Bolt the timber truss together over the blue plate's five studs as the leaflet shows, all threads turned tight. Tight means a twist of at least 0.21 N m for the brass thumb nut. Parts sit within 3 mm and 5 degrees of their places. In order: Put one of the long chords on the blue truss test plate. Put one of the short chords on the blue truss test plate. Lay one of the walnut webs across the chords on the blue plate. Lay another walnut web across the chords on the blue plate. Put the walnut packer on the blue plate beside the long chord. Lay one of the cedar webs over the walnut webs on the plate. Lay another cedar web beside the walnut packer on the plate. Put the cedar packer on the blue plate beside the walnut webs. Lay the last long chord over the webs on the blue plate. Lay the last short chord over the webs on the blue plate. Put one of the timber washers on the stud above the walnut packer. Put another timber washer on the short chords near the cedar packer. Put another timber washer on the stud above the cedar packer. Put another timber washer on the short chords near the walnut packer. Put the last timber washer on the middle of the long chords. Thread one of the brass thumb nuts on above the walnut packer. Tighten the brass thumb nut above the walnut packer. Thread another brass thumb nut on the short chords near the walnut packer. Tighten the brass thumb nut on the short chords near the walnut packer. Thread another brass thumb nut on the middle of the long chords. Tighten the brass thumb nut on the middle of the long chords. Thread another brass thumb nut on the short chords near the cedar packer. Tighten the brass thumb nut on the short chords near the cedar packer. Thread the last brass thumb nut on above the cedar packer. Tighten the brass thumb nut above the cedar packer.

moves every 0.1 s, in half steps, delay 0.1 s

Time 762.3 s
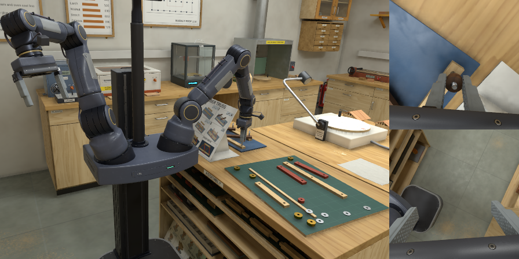C519 R394561472535591480452500413110e381519560 L573656653498600496452495412023e550537613

L498522500509500494500
L498526498
L498524498
L500516498
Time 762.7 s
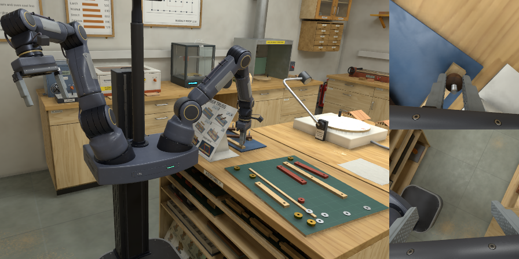C519 R394561472535591480452500413110e381519560 L572661653500600500452500412023e552538614

L500508500
L498504500
hold
hold
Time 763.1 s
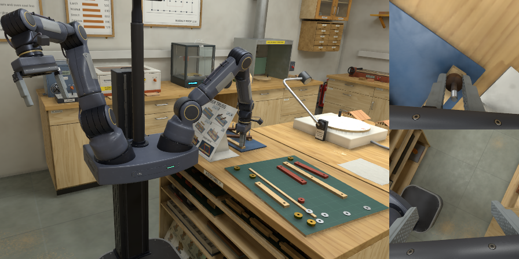C519 R394561472535591480452500413110e381519560 L573663653500600500452500412023e553539614

hold
hold
L500500498500500500513
hold
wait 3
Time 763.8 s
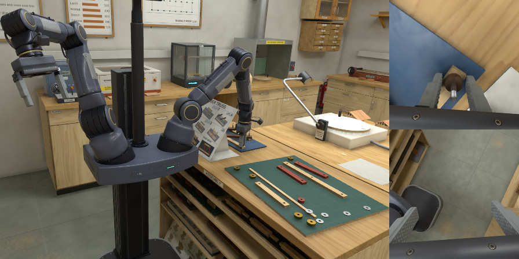C519 R394561472535591480452500413110e381519560 L573663653500600500452500412036e553539614

hold
L498486500
L498464500
L503436493
L509414482500504500500
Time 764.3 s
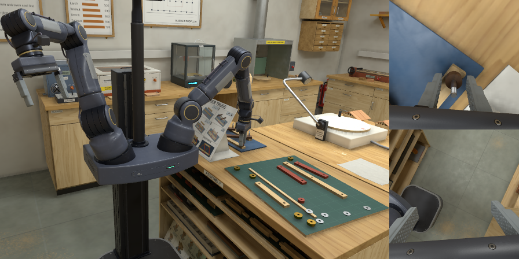C519 R394561472535591480452500413110e381519560 L573658653500600500452500412036e549535611

L522422459500512500500
L540454427500520502500
L556482403500524502500
L561494396500526500500
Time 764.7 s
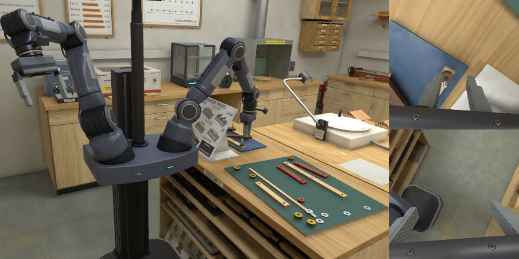C519 R394561472535591480451500413110e381519560 L579644642500600500443500418036e542527604

L562498392500528500500
L559498396500526500500
L559498396500526500500
L559498396500526498500
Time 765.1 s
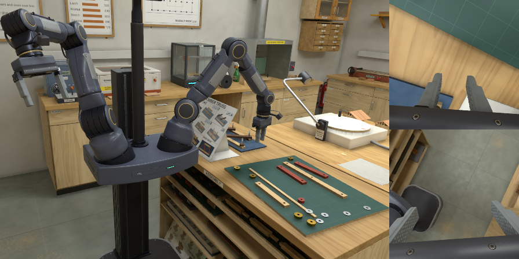C519 R394561472535591480452500413110e381519560 L593644619500600501428500431036e544528598

L557498399500526498500
L560496394498526500500e528520456
L557498399498526500500
L553498406500524500500
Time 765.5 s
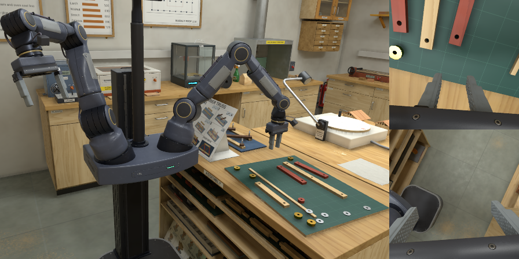C519 R394561472535591480452500413110e381519560 L606643596500600500416500446036e550532589

L543498422500520498500
L532498445500514498500
L516498470500508500500
L506498489
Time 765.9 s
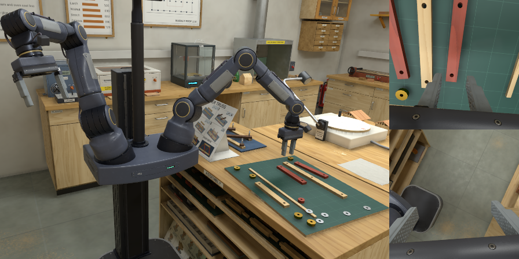C519 R394561472535591480452500413110e381519560 L615643581500600501409500458036e554536583

hold
hold
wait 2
L496498503
L497498505
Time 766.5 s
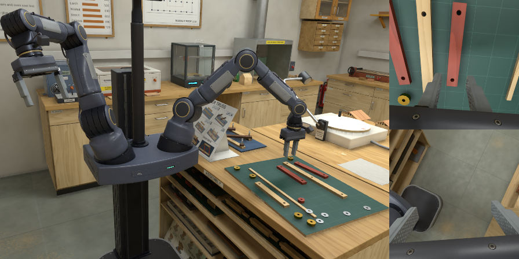C519 R394561472535591480452500413110e381519560 L615643580500600500409500458036e554536583

hold
hold
hold
L500516498
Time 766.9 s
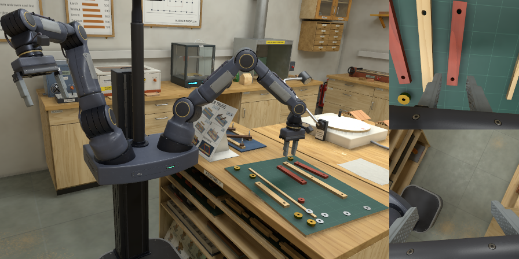C519 R394561472535591480452500413110e381519560 L615643581500600500409500458036e554536584

L501538494
L504560489498502498500
L505570487
L502568491
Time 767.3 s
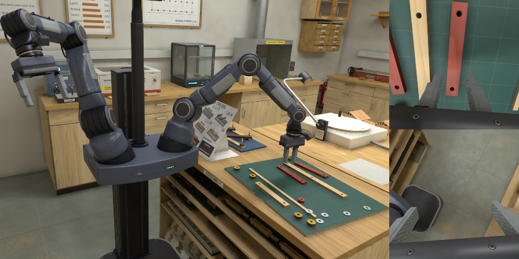C519 R394561472535591480452500413110e381519560 L616655579500600500409500459036e559542582

L501556494
L500540498
L500526500
L498514500
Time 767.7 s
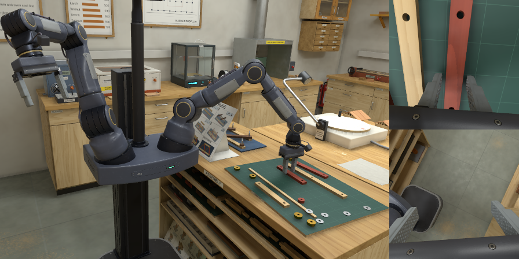C519 R394561472535591480452500413110e381519560 L617665578500600500409500459036e564548580

hold
hold
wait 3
L500496498
hold
